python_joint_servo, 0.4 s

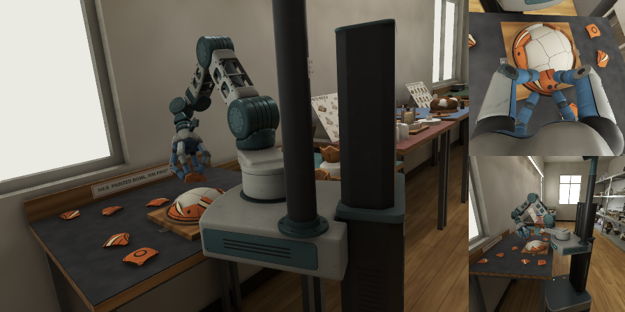R joints 55 -24 33 107 -52 72 -1, 396 -140 104, -40 52 -76, 91 34 -25, 41, tips 0 -32 156, 29 0 156, 0 28 155, -36 0 158. Torso joints 565. Base. Camera -217 678 371, 47 -86 -22, -88 -46 -11
arm.servo_j([0.965, -0.427, 0.579, 1.860, -0.903, 1.263, -0.016])
arm.gripper.move(0.041)
arm.move_thumb(0.000, -0.032, 0.156)
arm.move_index(0.029, 0.000, 0.156)
arm.move_middle(0.000, 0.028, 0.155)
arm.move_ring(-0.036, 0.000, 0.158)
torso.move(0.565)
base.move(0.000, 0.000, 0.000)

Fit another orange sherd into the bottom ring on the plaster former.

arm.servo_j([1.014, -0.495, 0.632, 1.919, -0.823, 1.201, -0.100])
arm.gripper.move(0.026)
arm.move_thumb(0.000, -0.019, 0.151)
arm.move_index(0.013, 0.000, 0.149)
arm.move_middle(0.000, 0.013, 0.148)
arm.move_ring(-0.012, 0.000, 0.148)
